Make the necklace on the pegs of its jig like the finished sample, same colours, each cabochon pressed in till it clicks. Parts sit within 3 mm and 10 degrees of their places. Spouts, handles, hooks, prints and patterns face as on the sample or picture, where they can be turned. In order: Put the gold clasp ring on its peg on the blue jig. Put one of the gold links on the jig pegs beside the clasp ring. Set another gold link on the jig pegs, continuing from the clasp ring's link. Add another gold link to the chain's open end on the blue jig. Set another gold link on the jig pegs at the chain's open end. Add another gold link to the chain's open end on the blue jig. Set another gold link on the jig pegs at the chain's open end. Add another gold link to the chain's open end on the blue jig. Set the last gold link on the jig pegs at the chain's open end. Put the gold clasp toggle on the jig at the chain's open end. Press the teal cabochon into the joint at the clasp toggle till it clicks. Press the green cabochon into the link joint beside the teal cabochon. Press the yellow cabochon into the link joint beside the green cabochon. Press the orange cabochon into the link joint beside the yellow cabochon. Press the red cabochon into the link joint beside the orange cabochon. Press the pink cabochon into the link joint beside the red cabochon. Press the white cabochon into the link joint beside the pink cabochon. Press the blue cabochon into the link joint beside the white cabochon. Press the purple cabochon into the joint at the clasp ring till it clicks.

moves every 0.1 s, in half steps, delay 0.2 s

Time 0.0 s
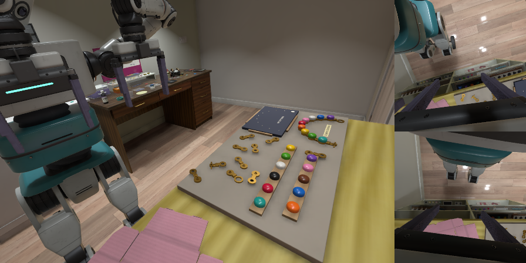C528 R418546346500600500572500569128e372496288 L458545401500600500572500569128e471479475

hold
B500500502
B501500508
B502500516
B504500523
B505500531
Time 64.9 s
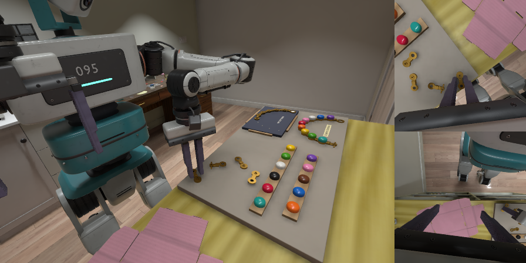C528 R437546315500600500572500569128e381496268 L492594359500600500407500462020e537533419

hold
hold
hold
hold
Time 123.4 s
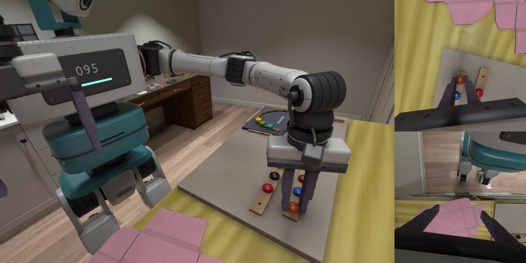C528 R437546315500600500572500569128e381496268 L548594325500600500404500528024e533529399

L500464502
L502456506
L503458520
L504470540
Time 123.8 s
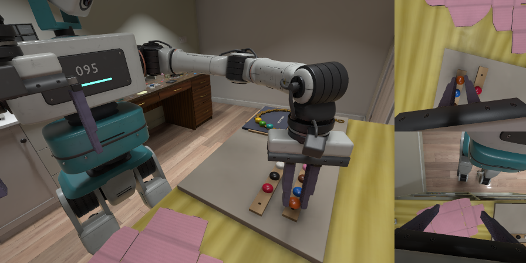C528 R437546315500600500572500569128e381496268 L548588325500600500404500528024e534526399

L508484567
L511496595
L513500617
L515500629502502502500
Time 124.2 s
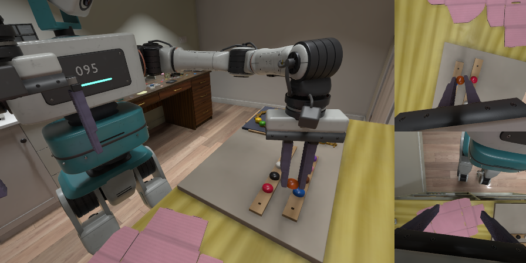C528 R437546315500600500572500569128e381496268 L549583337501600500404501528024e538525414

L514502633
L514502635
L516502635502502502500
L516500635
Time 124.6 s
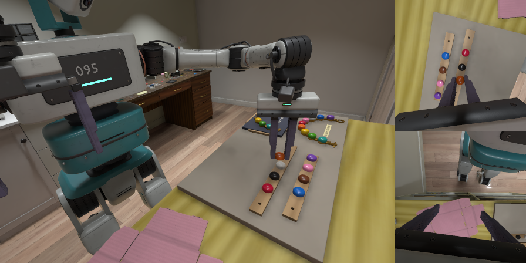C528 R437546315500600500572500569128e381496268 L552583365501600500404501529024e537524442

L516500635
L516500635
L516500633500502500500
L516500633
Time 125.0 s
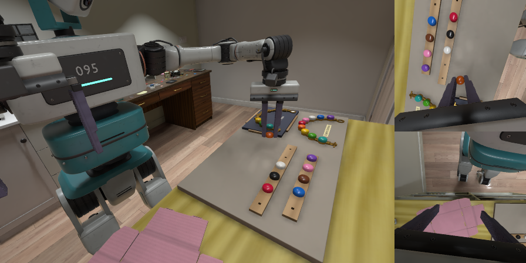C528 R437546315500600500572500569128e381496268 L556583395500600500404500530024e527520468

L516500633502502500500
L515500629
L513504615e439478551
L512508597e452486535
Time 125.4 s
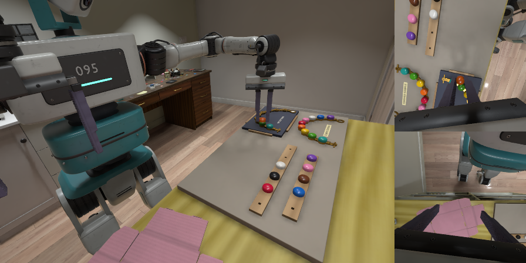C528 R437546315500600500572500569128e381496268 L559583425500600500405500531024e511512486

L510514569e469494522
L506520542e483496511
L503520520
L500516506
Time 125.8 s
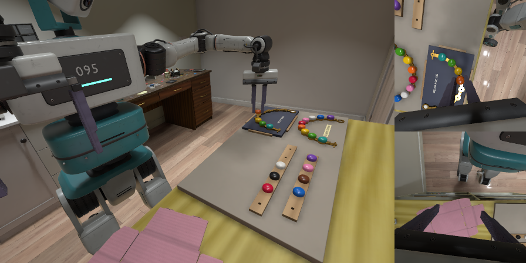C528 R437546315500600500572500569128e381496268 L561585443500600500405500531024e504510492

L500508500
L500504498
hold
L500500500
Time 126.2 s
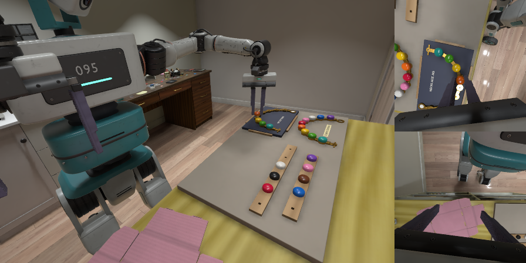C528 R437546315500600500572500569128e381496268 L562588445500600500405500531024e504510492

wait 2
L500506500
L500512498
L500512498
L500508500
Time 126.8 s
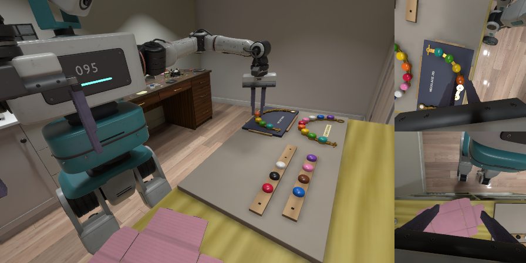C528 R437546315500600500572500569128e381496268 L562589445500600500405500531024e504510491

L500508500
L500510500
L500516500
L500526502
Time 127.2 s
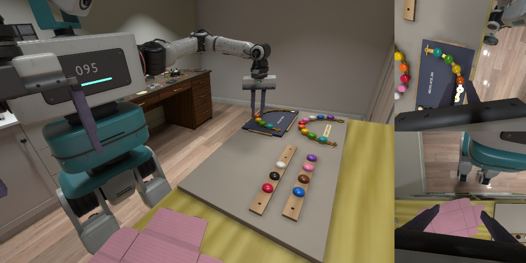C528 R437546315500600500572500569128e381496268 L562591445500600500405500531024e504510491

L500534502
L500542502500502502500
hold
hold
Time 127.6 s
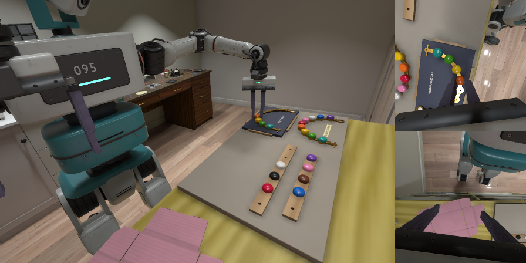C528 R437546314500600500572500569128e381496268 L562591445501600500405501531024e504510491

hold
L498522500
L498506500500500502514
L498502500
hold
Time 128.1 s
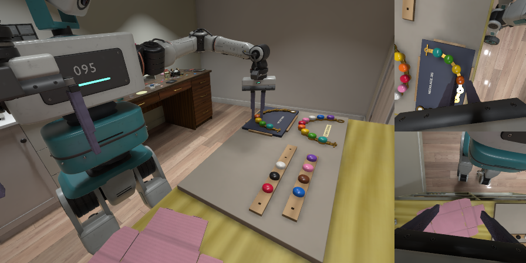C528 R437546315500600500572500569128e381496268 L562592445501600500405501531024e504510491

hold
L500498500
L500490500
L500478500
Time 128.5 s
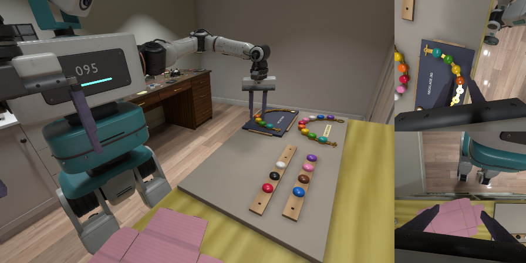C528 R437546315500600500572500569128e381496268 L561592445500600500405500531038e504510491

L500468500
L500464498
L499472490
L494482474
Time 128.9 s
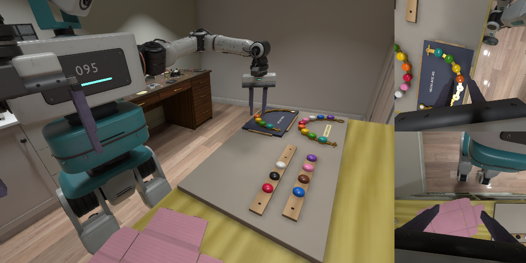C528 R437546315500600500572500569128e381496268 L561586445500600500405500531038e503509492

L488492439
L481498409
L475502386
L471502374500498502500
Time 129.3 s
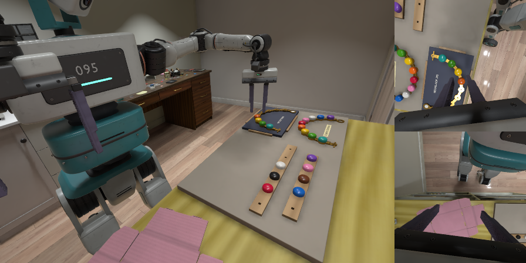C528 R437546315500600500572500569128e381496268 L559583435500600500405501531038e509511488

L472500368
L472500368500498500500
L470500368
L470500368e560526399
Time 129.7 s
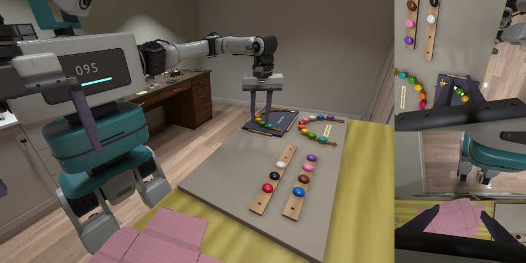C528 R437546315500600500572500569128e381496268 L553583407500600500405500530038e524518473

L472500368498498500500e550520393
L472500368e543516382
L470502368e531518378
L471500370498498500500e521514377
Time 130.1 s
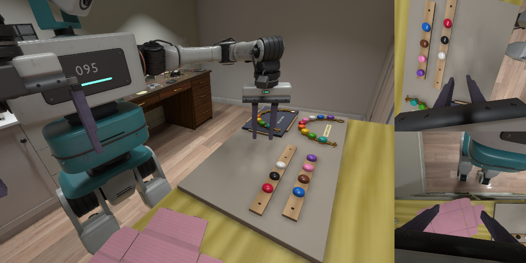C528 R437546315500600500572500569128e381496268 L547583378500600500404500529038e536524448

L471506376498498500500
L474510390
L483514421
L491518453
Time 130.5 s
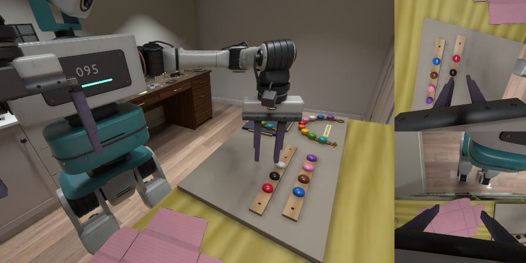C528 R437546315500600500572500569128e381497268 L540584350500600501404499528038e539526421

L495516480
L498512494
L502508500
hold
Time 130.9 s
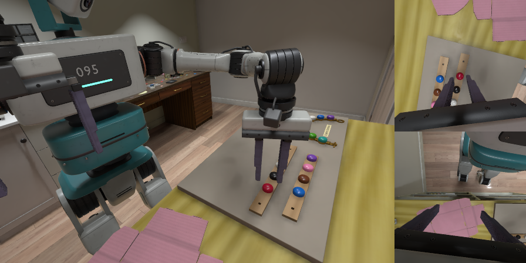C528 R437546315500600500572500569128e381497268 L538587341500600500404500528038e538528415

hold
hold
L500510500
L500520500
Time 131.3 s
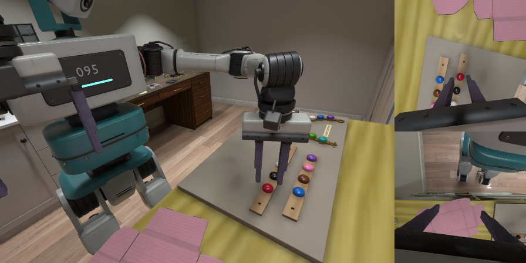C528 R437546315500600500572500569128e381497268 L539587341500600500404500528038e538528416

L502526500
L502526500
L500522500
L500514500500500500462
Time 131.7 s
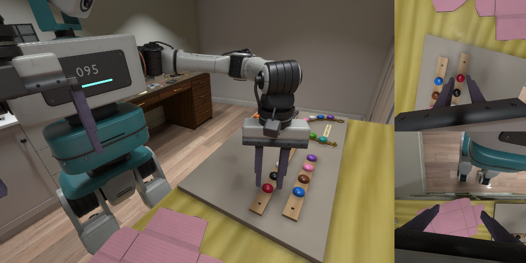C528 R437546315500600500572500569128e381497268 L539593341500600500404500528038e538530416

L500506500
hold
hold
hold
